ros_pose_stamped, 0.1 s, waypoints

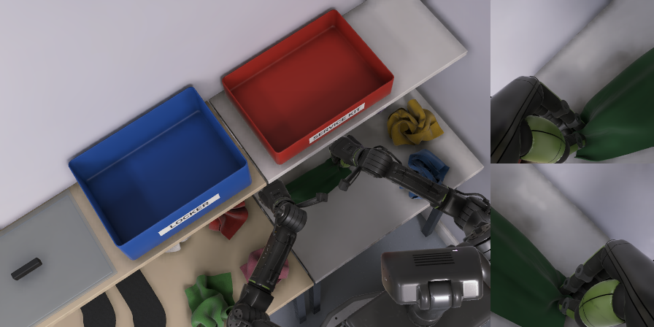R 525 -176 20, 9 1 -100, 99 13 9, 0, tips 15 38 125, 22 52 126, 2 50 126, -12 46 122, -28 49 109. L 530 33 19, 8 -1 -100, -99 14 -8, 0, tips 16 -39 125, 22 -53 126, 4 -48 125, -12 -47 122, -27 -49 109. Base. Camera -57 321 1932, 36 -13 -92, -55 -83 -10
right_pose: {position: {x: 0.5254, y: -0.1761, z: 0.0200}, orientation: {x: 0.660, y: 0.750, z: 0.035, w: 0.031}}
right_gripper: {position: 0.0000}
right_thumb: {thumb_x: 0.0155, thumb_y: 0.0379, thumb_z: 0.1246}
right_index: {index_x: 0.0220, index_y: 0.0518, index_z: 0.1261}
right_middle: {middle_x: 0.0025, middle_y: 0.0500, middle_z: 0.1258}
right_ring: {ring_x: -0.0123, ring_y: 0.0465, ring_z: 0.1219}
right_little: {little_x: -0.0277, little_y: 0.0487, little_z: 0.1088}
left_pose: {position: {x: 0.5301, y: 0.0335, z: 0.0195}, orientation: {x: -0.655, y: 0.754, z: -0.032, w: 0.026}}
left_gripper: {position: 0.0000}
left_thumb: {thumb_x: 0.0157, thumb_y: -0.0391, thumb_z: 0.1249}
left_index: {index_x: 0.0223, index_y: -0.0527, index_z: 0.1263}
left_middle: {middle_x: 0.0035, middle_y: -0.0482, middle_z: 0.1248}
left_ring: {ring_x: -0.0122, ring_y: -0.0472, ring_z: 0.1219}
left_little: {little_x: -0.0274, little_y: -0.0486, little_z: 0.1091}
base: {forward: 0.0000, left: 0.0000, turn_left: 0.000}

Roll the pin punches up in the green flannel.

right_pose: {position: {x: 0.5290, y: -0.1771, z: 0.0326}, orientation: {x: 0.660, y: 0.750, z: 0.024, w: 0.017}}
right_thumb: {thumb_x: 0.0189, thumb_y: 0.0704, thumb_z: 0.1089}
right_index: {index_x: 0.0190, index_y: 0.0327, index_z: 0.1177}
right_middle: {middle_x: 0.0045, middle_y: 0.0406, middle_z: 0.1210}
right_ring: {ring_x: -0.0123, ring_y: 0.0471, ring_z: 0.1219}
right_little: {little_x: -0.0278, little_y: 0.0491, little_z: 0.1087}
left_pose: {position: {x: 0.5322, y: 0.0325, z: 0.0309}, orientation: {x: -0.657, y: 0.753, z: -0.020, w: 0.015}}
left_thumb: {thumb_x: 0.0191, thumb_y: -0.0724, thumb_z: 0.1082}
left_index: {index_x: 0.0191, index_y: -0.0331, index_z: 0.1176}
left_middle: {middle_x: 0.0046, middle_y: -0.0411, middle_z: 0.1209}
left_ring: {ring_x: -0.0122, ring_y: -0.0474, ring_z: 0.1219}
left_little: {little_x: -0.0272, little_y: -0.0492, little_z: 0.1090}
base: {forward: 0.0000, left: 0.0002, turn_left: 0.000}
